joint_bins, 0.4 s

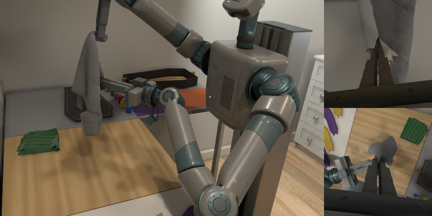R joints 127 26 -84 86 -64 99 -122, 580 -80 1212, 21 17 -96, 16 -98 -14, 5. L joints 54 28 -51 137 -157 53 43, 568 -66 1047, 61 -80 0, 80 61 0, 5. Torso joints 555. Base. Camera 804 915 1423, -38 -82 -42, -92 40 6

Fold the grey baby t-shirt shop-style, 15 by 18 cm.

128 128 128 128 128 128 128 0 128 128 128 127 128 128 128 0 128 128 128 128
